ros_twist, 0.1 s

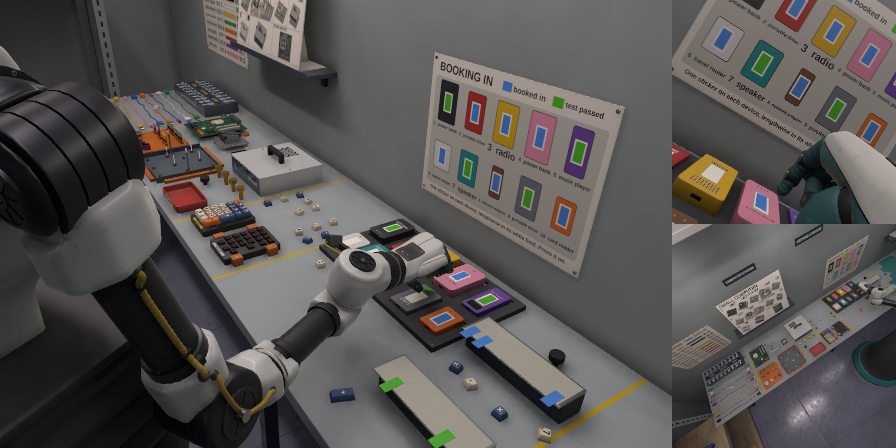R 598 -321 69, 63 -20 -75, 65 -39 65, 37, tips 15 3 125, 15 66 125, 6 43 68, -10 41 61, -21 40 55. Base. Camera -227 -564 634, 77 42 -49, 48 -88 1

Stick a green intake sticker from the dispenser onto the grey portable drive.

twist: {linear: {x: -0.051, y: 0.026, z: -0.016}, angular: {x: 0.10, y: 0.11, z: 0.00}}
gripper: {position: 0.036}
thumb: {thumb_x: 0.000, thumb_y: 0.000, thumb_z: 0.000}
index: {index_x: 0.000, index_y: 0.000, index_z: 0.000}
middle: {middle_x: 0.000, middle_y: 0.000, middle_z: 0.000}
ring: {ring_x: 0.000, ring_y: 0.000, ring_z: 0.000}
little: {little_x: 0.000, little_y: 0.000, little_z: 0.000}
cmd_vel: {linear: {x: 0.000, y: 0.000}, angular: {z: 0.00}}
